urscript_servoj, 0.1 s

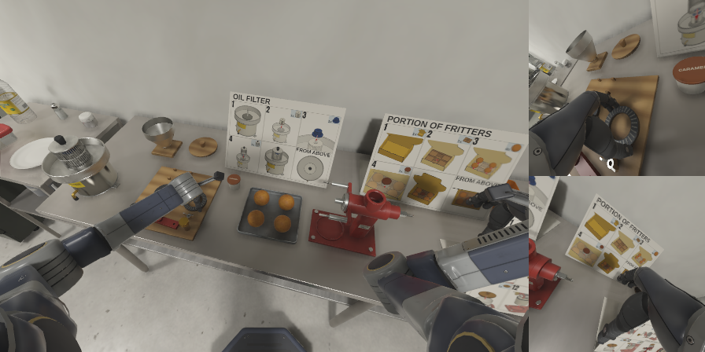R joints 22 37 39 116 -1 -115 -37, 358 -476 1071, 0 0 -100, 91 -42 0, 96, tips 15 -12 123, 21 106 124, 4 106 125, -13 107 122, -28 104 102. L joints 46 53 -95 77 17 -66 79, 568 251 846, 0 0 -100, -86 -51 0, 75, tips 15 -3 125, 24 -93 126, 6 -93 125, -10 -40 59, -21 -40 54. Torso joints 668. Base. Head 0 50. Camera 111 0 1525, 64 0 -77, 0 -100 0
servoj([0.3916, 0.6413, 0.6750, 2.0185, -0.0193, -2.0014, -0.6471]) # right
rq_move(0) # right
set_thumb([0.015, -0.012, 0.123]) # right
set_index([0.021, 0.106, 0.124]) # right
set_middle([0.004, 0.106, 0.125]) # right
set_ring([-0.013, 0.107, 0.122]) # right
set_little([-0.028, 0.104, 0.102]) # right
servoj([0.8008, 0.9176, -1.6657, 1.3363, 0.2914, -1.1590, 1.3793]) # left
rq_move(55) # left
set_thumb([0.015, -0.003, 0.125]) # left
set_index([0.024, -0.093, 0.126]) # left
set_middle([0.006, -0.093, 0.125]) # left
set_ring([-0.010, -0.040, 0.059]) # left
set_little([-0.021, -0.040, 0.054]) # left
set_torso([0.668])
set_base([0.000, 0.000, 0.0000])
set_head([0.0021, 0.8706])

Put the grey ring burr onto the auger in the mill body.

servoj([0.3931, 0.6414, 0.6761, 2.0201, -0.0179, -2.0032, -0.6485]) # right
servoj([0.8282, 0.9523, -1.6096, 1.4166, 0.3758, -1.2131, 1.3280]) # left
rq_move(96) # left
set_thumb([0.017, -0.043, 0.119]) # left
set_index([0.023, -0.071, 0.126]) # left
set_middle([0.006, -0.073, 0.123]) # left
set_ring([-0.010, -0.041, 0.057]) # left
set_little([-0.021, -0.041, 0.053]) # left
